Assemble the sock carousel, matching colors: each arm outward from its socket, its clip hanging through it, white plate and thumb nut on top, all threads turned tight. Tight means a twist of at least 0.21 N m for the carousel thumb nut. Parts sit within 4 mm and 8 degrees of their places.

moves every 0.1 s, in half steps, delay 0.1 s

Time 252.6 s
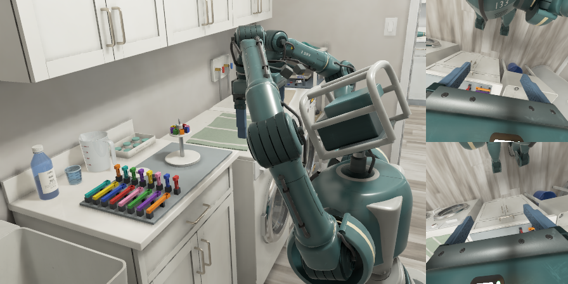C522 R538597529500600500454500411110e598577558 L515586469500600500455500411110e519567402

hold
R500496500 L500496500
R500486500e500486500 L500486500e500486500
R500474500e500472500 L500474500e500472500
R500462500e500462500 L500462500e500460500
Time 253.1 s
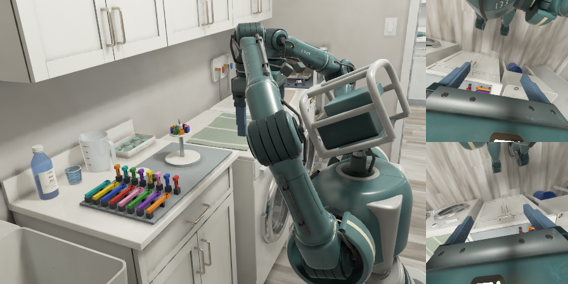C522 R538595529500600500454500411110e598576558 L515584469500600500455500411110e520567403

R500454500e498458499 L500454500e501458503
R500446500e497454497 L500446500e508454506
R500450500e497456497 L500450500e505454502
R500456500e500456500 L500456500e500456500
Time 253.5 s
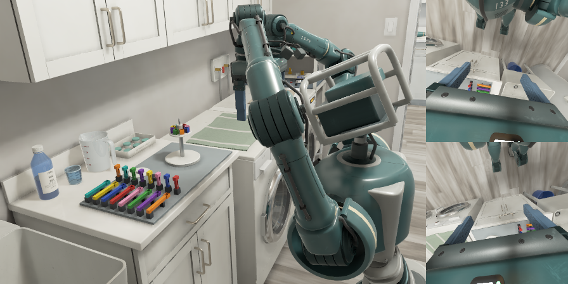C522 R538584529500600500454500411110e598567557 L515574469500600500455500411110e520558403

R500460500e500458500 L500460500e496458500
R500458500e500458500 L500458500e500458500
R500458500e500458500 L500458500e500458500
R500458500e500458500 L500458500e500458500
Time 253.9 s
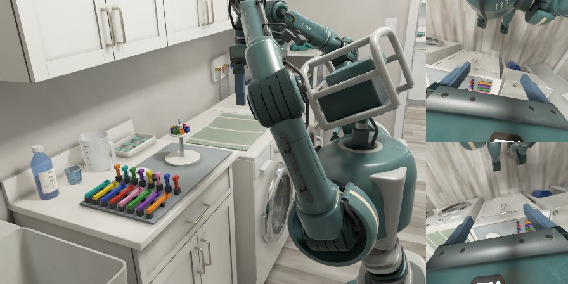C522 R538575529500600500454500411110e598558557 L515565469500600500455500411110e520548403

R500460500e500458500 L500460500e498458499
R500458500e500458500 L500458500e500458500
R500458500e500458500 L500458500e500458500
R500458500e500458500 L500458500e500458500
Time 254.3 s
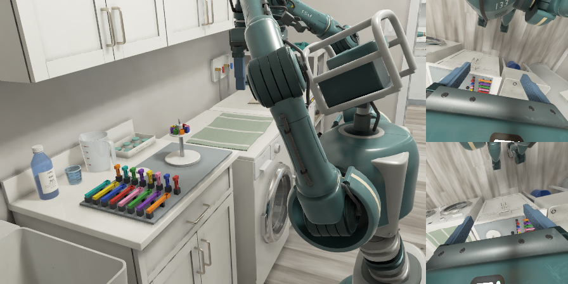C522 R538566529500600500454500411110e598549557 L515556469500600500455500411110e520539403

R500458500e500458500 L500458500e500458500
R500464500e501460503 L500464500e495460498
R500474500e504464506 L500474500e494464493
L500488500
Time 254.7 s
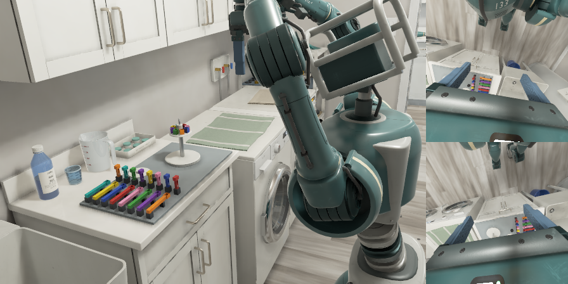C522 R538558529500600500454500411110e598540557 L515548469500600500455500411110e520531403

hold
hold
hold
hold
hold
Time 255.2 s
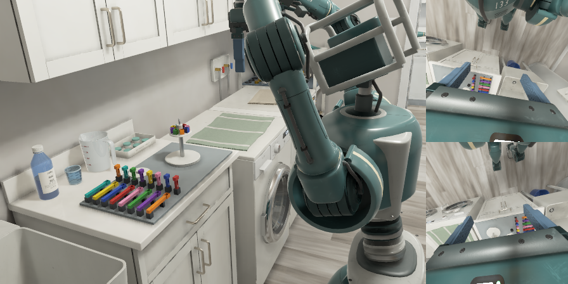C522 R538558529500600500454500411110e598538558 L515547469500600500455500411110e520528402

B502497500
B505494499
B509490499
B512487498
B515483498
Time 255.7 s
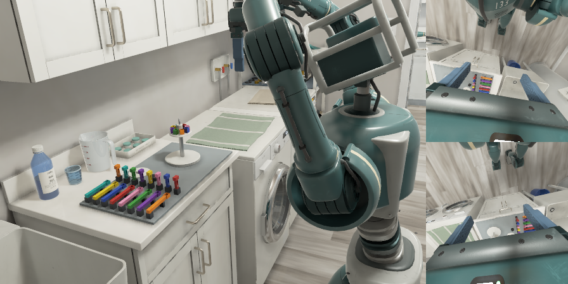C522 R538557532500600500454500411110e598538561 L514547471500600500455500411110e519528405

B517480497
B520476497
B523474497
B525471496
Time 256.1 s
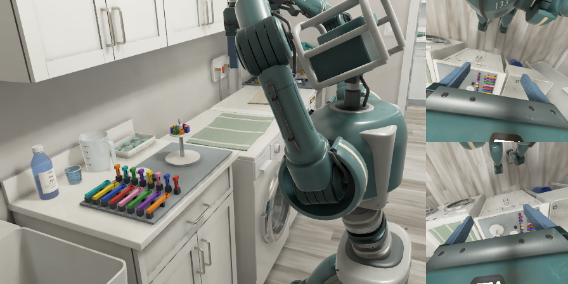C522 R536557543500600500453500412110e596538571 L512547483500600500454500411110e516528416

B527469496
B528466496
B530465496
B532463495
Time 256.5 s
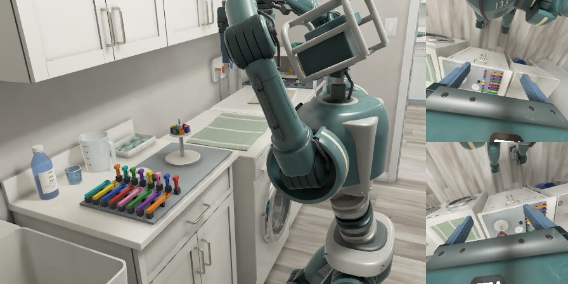C522 R533557560500600500452500412110e594538588 L508547500500600500453500412110e512528434

B533462495
B534460495
B534460495
B534460495
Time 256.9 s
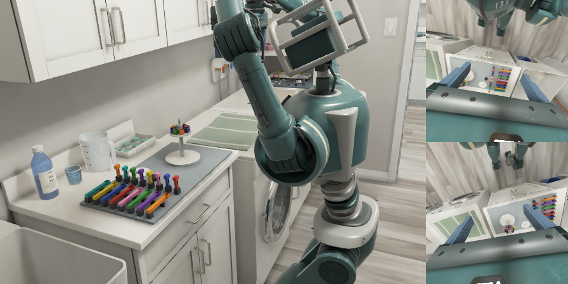C522 R529558582500600500451500413110e591538608 L504547522500600500452500412110e507528456

B534460495
B534460495
B534461495
B533462495
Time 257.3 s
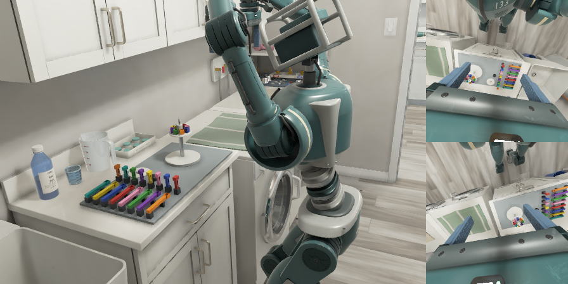C522 R526558604500600500450500414110e588538630 L500547545500600500450500413110e502528479

B531463495
B529465495
B528468496
B527470496
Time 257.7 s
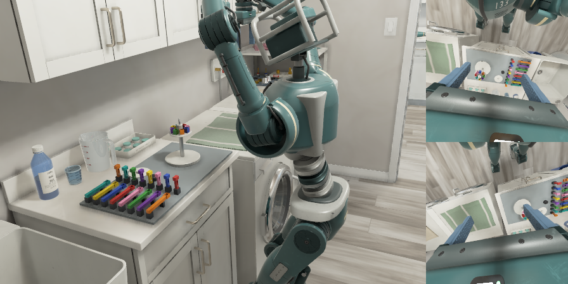C522 R524558625500600500448500414110e586538650 L497547567500600500449500414110e498528500

B524472496
B521474497
B519478497
B517481498
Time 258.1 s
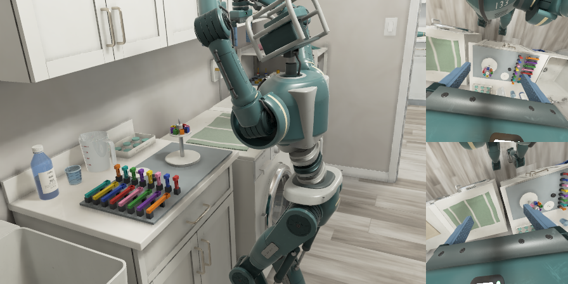C522 R522558642500600500447500415110e585538665 L495547583500600500448500415110e494528517

B514485498
B510488499
B507491499
B504495499
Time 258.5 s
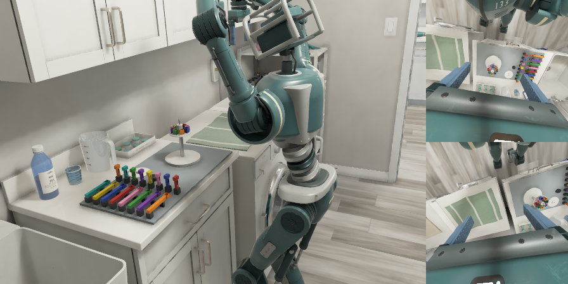C522 R521558651500600500447500415110e584538674 L493547593500600500448500415110e493528526

hold
hold
hold
hold
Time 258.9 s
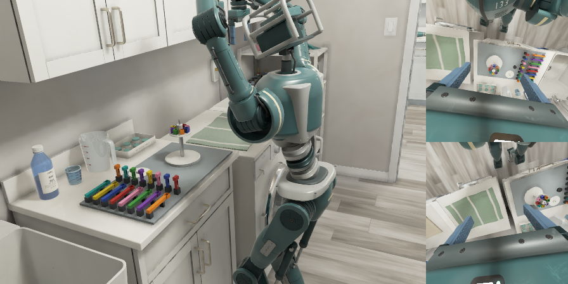C522 R521558652500600500447500415110e584538676 L493547594500600500447500415110e492528528

hold
hold
hold
R502502505 L496550494500502500460e457522483
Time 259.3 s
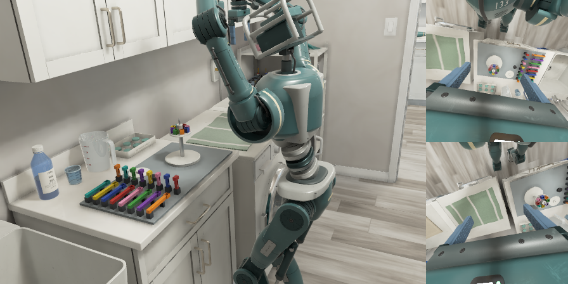C522 R521558652500600500447500415110e584538676 L493547594500600500447500415110e492528528

R504506515 L490600487500508500460e411548470
R510516537 L474620465500518500460e399566451
R519524561e531526529 L458612442500530500460e418568433
R532534591e546536535 L446608419500542500460e432580411
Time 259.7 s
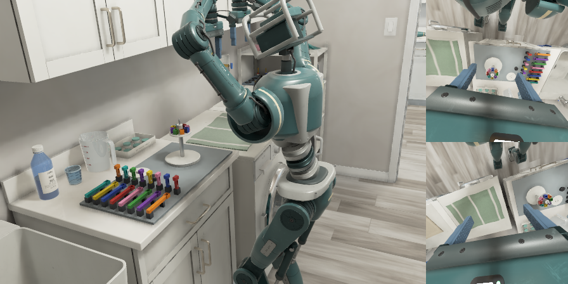C522 R523560658500600500447500415110e585539678 L489566589500600500440500420081e479536522

R538542608e555540535 L435608404500552500460e446592393
R538546613e554542532 L427610394500558500460e460606386
R535542605e546540525 L424608390498558499467e475618388
R527532582e531530518 L424608390497558501500e490628393
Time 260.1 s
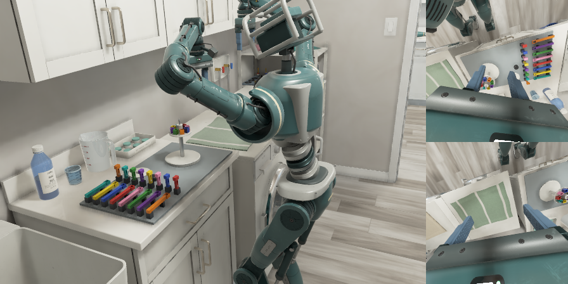C522 R530568680500600500447500415110e596548685 L476590569500600501414501448045e467556500

R519522556e519520511 L424608390499558502500e511634396
R509510530e511510505 L423608387499560502500e534632403
R504502511 L423608387499560502500
R501500503 L424608390497558501500
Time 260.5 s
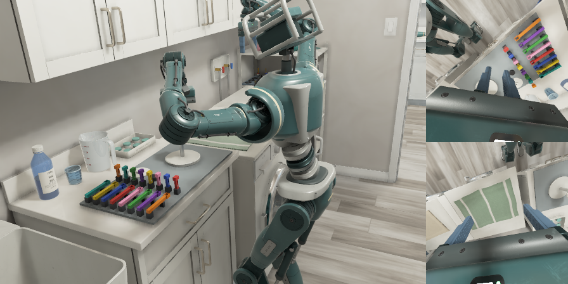C522 R534573690500600500447500415110e601552688 L460613545500600501401500489026e469584478

L423608392497558501500
L426606395497556501500
L433602405499550502500
L449584427499538502500
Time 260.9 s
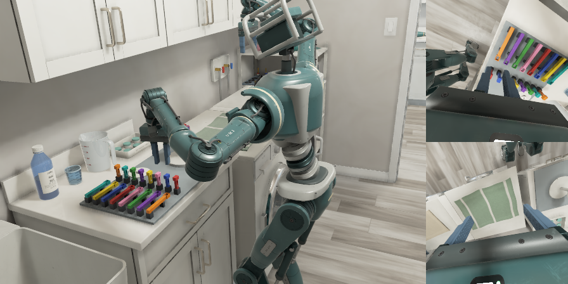C522 R534573691500600500447500415110e601553688 L446636523501600501405500530026e484605465

L464562452499526502500
L478538475499514502500
L491522490
L497510497e502510501
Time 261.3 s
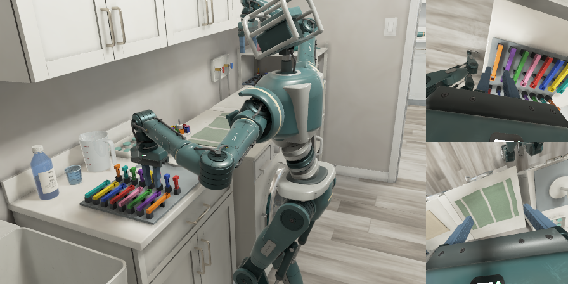C522 R534573691500600500447500415110e601553688 L439647513500600501411500545026e492609462

hold
hold
hold
L496508494
L494520489
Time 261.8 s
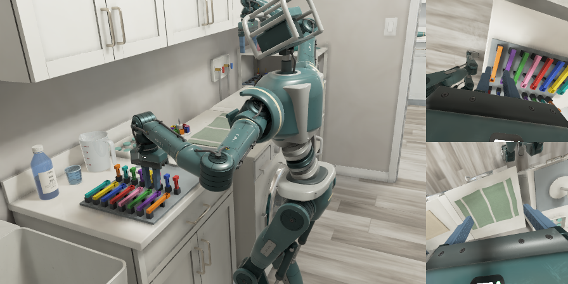C522 R534573691500600500447500415110e601553688 L439648513500600500411500545026e492611462

L493538490
L495554496
L498562499
L500560500
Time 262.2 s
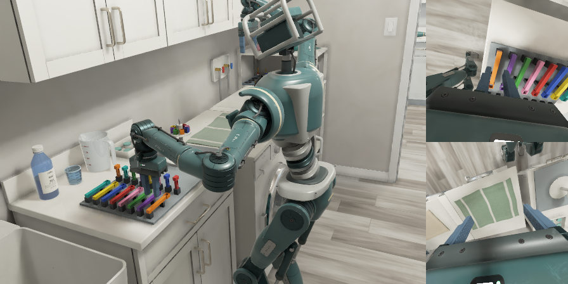C522 R534573691500600500447500415110e601553688 L438656511500600500411500545026e493611461

L500544500
L500528500500500500474
L500512500
hold
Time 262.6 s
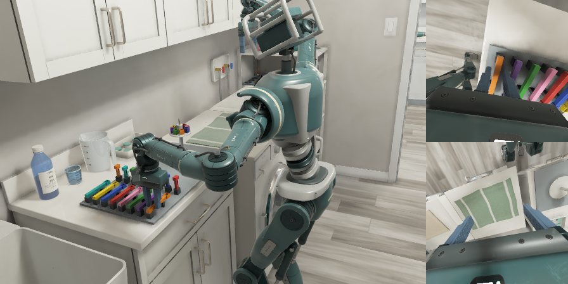C522 R534573691500600500447500415110e601553688 L438666511500600500411500545026e494610461

hold
hold
hold
L500498500
L500488500e499506502
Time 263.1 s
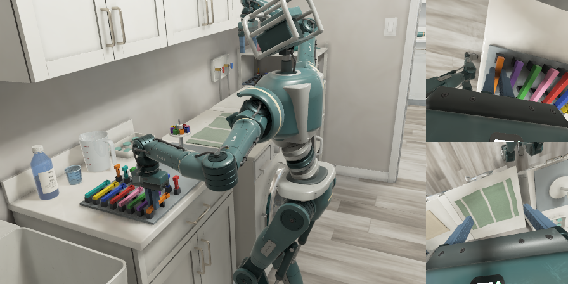C522 R534573691500600500447500415110e601553688 L438666511500600500411500545011e494610461

L500474500e499508502
L500442504500504500500e495502502
L501410512500510500500e485492504
L509388530500524500500e466482513
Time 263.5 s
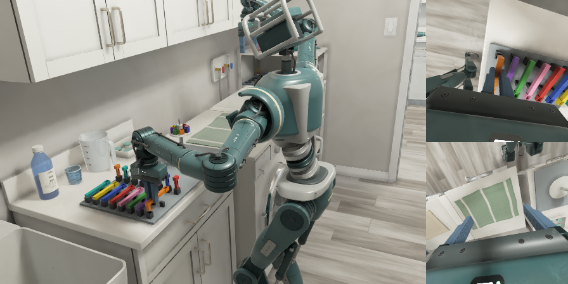C522 R534573690500600500447500415110e601553688 L438657512500600500412500547011e494611461

L514384552498540499500e447468521
L519384581498562499500
L525390603500578500500
L528414615500588500500
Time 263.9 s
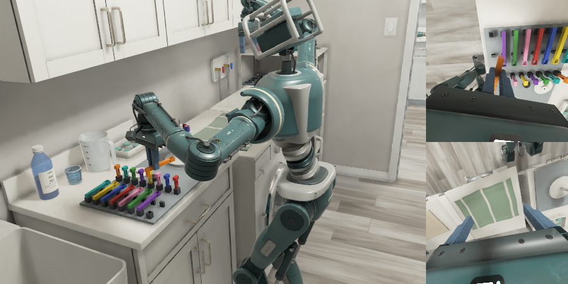C522 R534573690500600500447500415110e601553688 L441633525500600500433500574011e484604465

L531442618501592498500
L530472620501592498500e436424570
L528492621501592498500
L528500621501592498500
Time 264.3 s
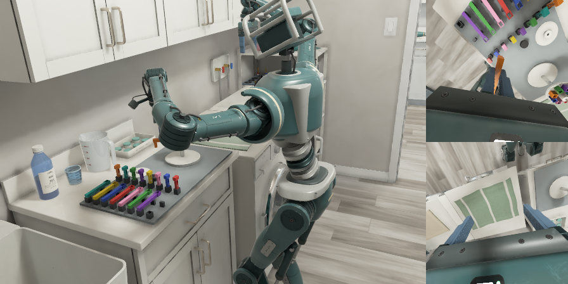C522 R534573690500600500447500415110e601553688 L447622550500600499493501600011e468588478

L528504621501592498500
L528504621503592499500e454456604
L528502621503590499500e461462609
L525502618502588501500e468472613
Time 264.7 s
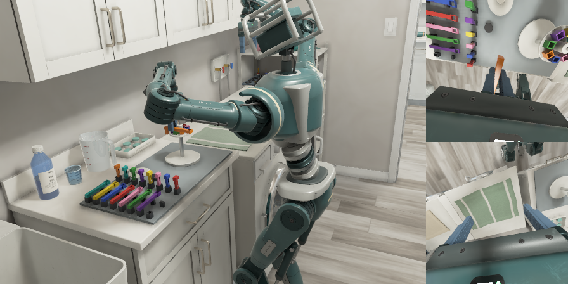C522 R534573691500600500447500415110e601553688 L453622576501600499557501582011e456577499

L523502613503584499500e475482611
L519502591503568499500e485490589
L512502567503550499500
L505506537502530501500
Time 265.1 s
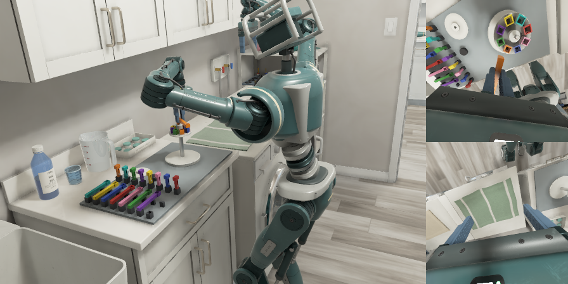C522 R534573691500600500447500415110e601552688 L457622597501600498592500540011e451572521

L502510516
L500512504500504500500
L499514502
L499510502500500500500
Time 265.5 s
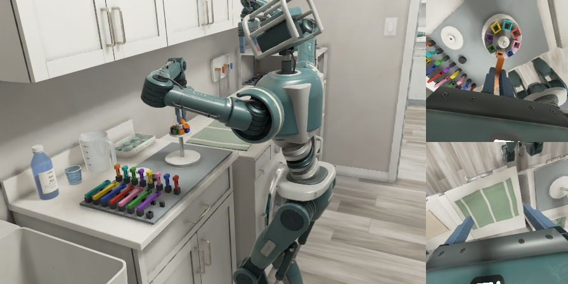C522 R534573691500600500447500415110e601553688 L458624601501600499595500530011e450572526

hold
hold
hold
L501504498
L503508497
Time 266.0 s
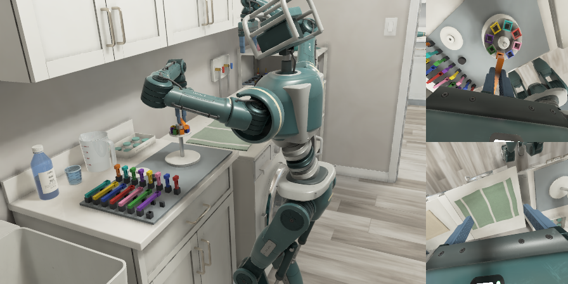C522 R534573691500600500447500415110e601553688 L458625601500600499595500531011e449573526

L503514497502500501500
L501520498
L501524498
L500526500
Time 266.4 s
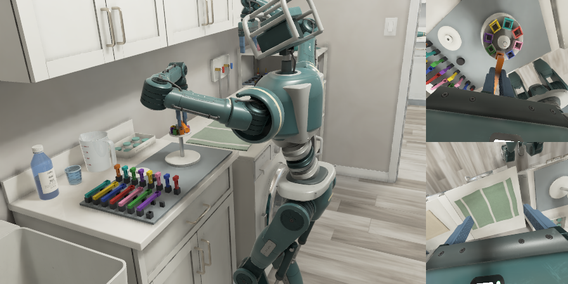C522 R534573691500600500447500415110e601553688 L458628600500600500595500531011e449574526

L500526500
L500524500e498504499
L500518500
L500510500
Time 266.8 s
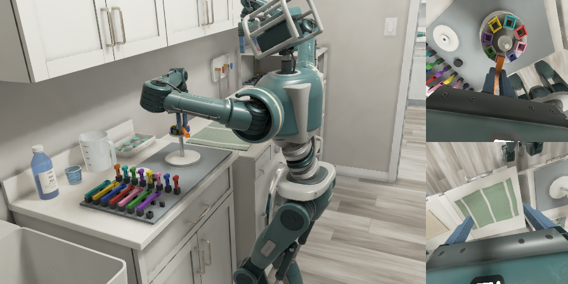C522 R534573691500600500447500415110e601553688 L458633600500600499595500531011e448576526

hold
R500500500
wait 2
L500504500498500499515
hold
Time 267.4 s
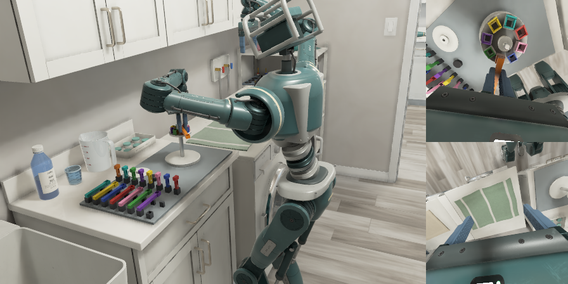C522 R534573690500600500447500415110e601552688 L458634600500600500595500531011e448576525

hold
hold
L500492500
L500480500
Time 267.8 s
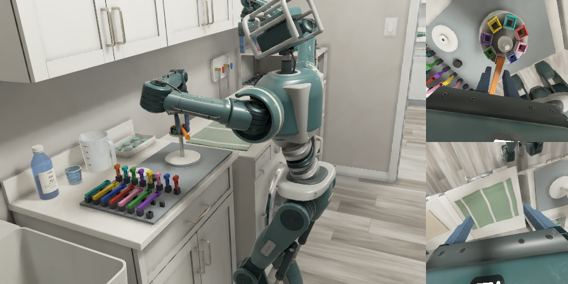C522 R534573690500600500447500415110e601553688 L458634600500600499595500531026e448577526

L498472495500496500500
L495472487500490500500
L488480468500474500500
L480492445500456500500
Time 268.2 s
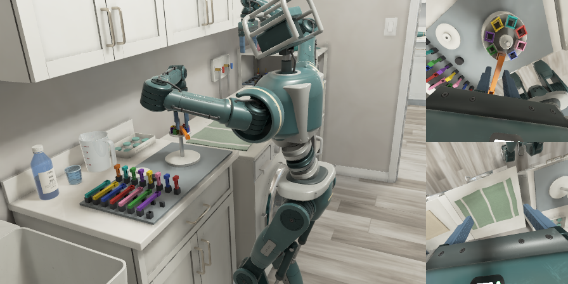C522 R534573691500600500447500415110e601552688 L458629599500600499594500534026e449575524

L472498420500436500500e515504415
L465500400500420500500e525508398
L463500390500412500500
L460500386500408500500
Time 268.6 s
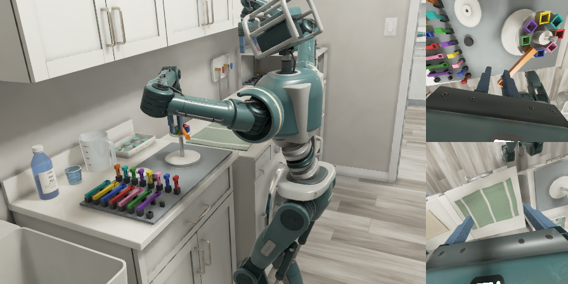C522 R534573691500600500447500415110e601553688 L453628583500600500571500570026e452576508

L458500386500408500500
L458502386498408499500
L460508386498408499500
L458520386498408499500
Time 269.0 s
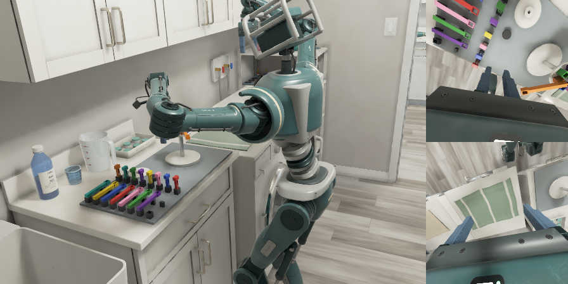C522 R534573690500600500447500415110e601553688 L445628559501600501512499599026e462585486

L458542386500408500500
L458568386500406500500
L460588393497412501500
L463596401498418499500
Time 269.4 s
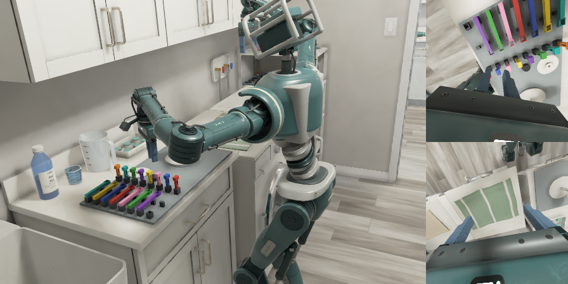C522 R534573690500600500447500415110e601553688 L436637535501600501447499585026e475597471

L470586419498434499500e546536474
L479566443499454502500
L487542470499476502500
L495526487498490499500
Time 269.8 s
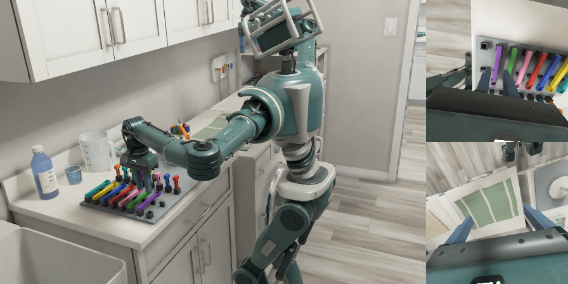C522 R534573690500600500447500415110e601553688 L430654517500600501413500550026e485605465

L497514497
L498506499499500502500
L500502500
hold
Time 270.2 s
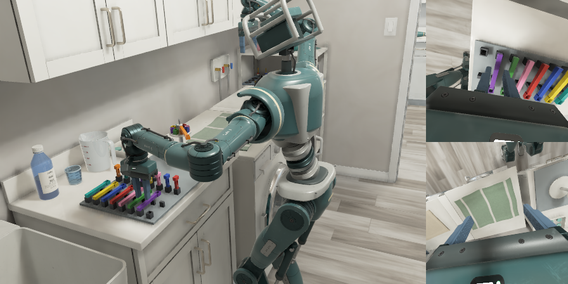C522 R534573691500600500447500415110e601553688 L430658515500600500411500545026e485605464

hold
hold
L499504502
L501510503
L501524503
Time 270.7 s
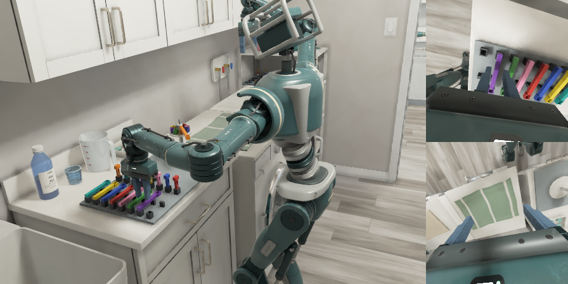C522 R534573690500600500447500415110e601553688 L430659515500600500411500546026e485605464

L500536500
L498532499
L500522500500502500474
hold
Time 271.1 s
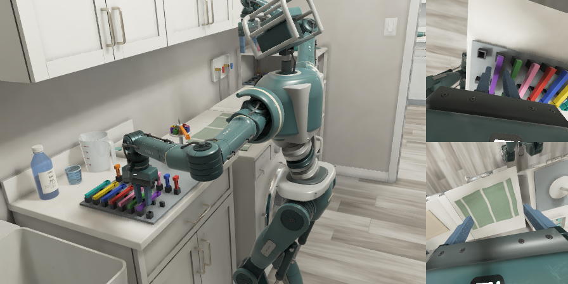C522 R534573690500600500447500415110e601553688 L430665516500600500411500546026e485605464

L500504500
hold
L500498500
L500490500
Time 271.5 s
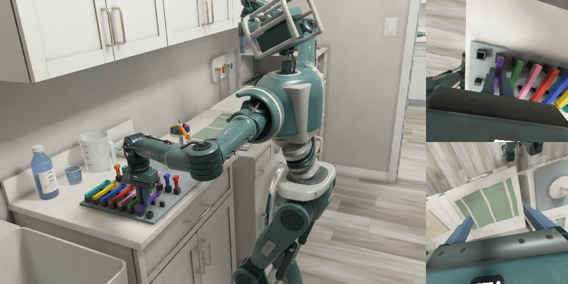C522 R534573691500600500447500415110e601553688 L430666516500600500411500546011e485605465

L500474500
L500440504500496500500
L501408512500490500500
L505390533500476500500
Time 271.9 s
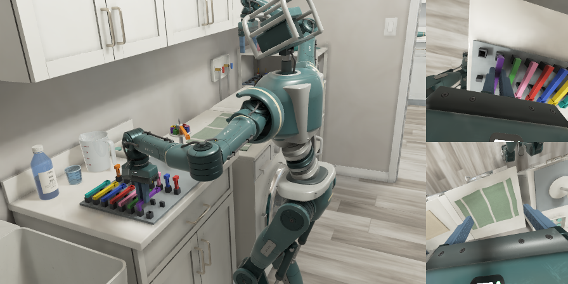C522 R534573690500600500447500415110e601553688 L430660516500600500411500545011e485605464

L507384558501460498500
L510382587501438498500
L514390609501422498500e430432559
L517418621500412500500
